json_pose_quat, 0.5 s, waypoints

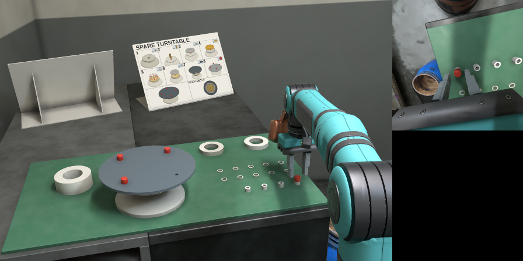R 642 -242 52, 0 0 -100, 15 99 0, 33. Camera -316 416 701, 86 -31 -41, -37 -93 -5
{"arm": {"position": [0.642, -0.242, 0.052], "rotation": [0.000, 0.074, 0.997, 0.002], "gripper": 0.033}}

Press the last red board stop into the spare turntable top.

{"arm": {"position": [0.643, -0.240, 0.040], "rotation": [0.002, 0.073, 0.997, 0.004]}}
